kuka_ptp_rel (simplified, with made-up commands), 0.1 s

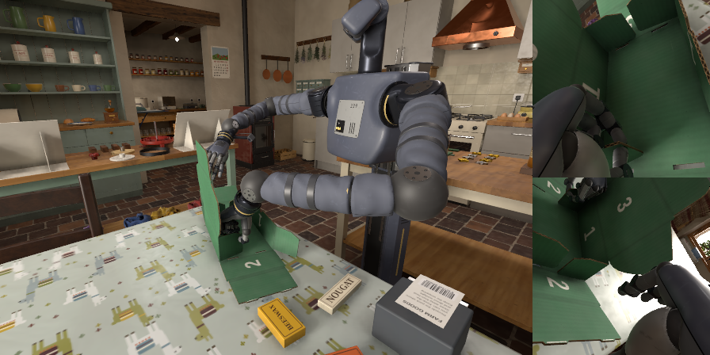R joints 71 77 -86 112 102 -28 -42, 509 -262 131, 29 11 -95, 48 84 24, 84, tips 16 -1 126, 21 94 127, 4 101 125, -13 102 122, -28 101 104. L joints 59 40 -75 93 83 -51 -26, 528 88 38, -1 -1 -100, -33 94 -1, 0, tips 15 -35 107, 20 -49 107, 7 -45 60, -10 -43 54, -22 -41 51. Torso joints 652. Base. Camera 699 728 433, -35 -88 -30, -93 38 -1

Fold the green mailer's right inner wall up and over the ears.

R: PTP_REL {A1 -3.39, A2 1.14, A3 1.79, A4 -1.68, A5 9.57, A6 -0.10, A7 -9.67}
R: GRIP(84.6)
R: SET_thumb({thumb_x 0.0, thumb_y 1.6, thumb_z 0.4})
R: SET_index({index_x -0.2, index_y -6.4, index_z 0.2})
R: SET_middle({middle_x 0.0, middle_y -2.6, middle_z 0.0})
R: SET_ring({ring_x 0.0, ring_y -1.4, ring_z 0.1})
R: SET_little({little_x -0.1, little_y -5.7, little_z 2.4})
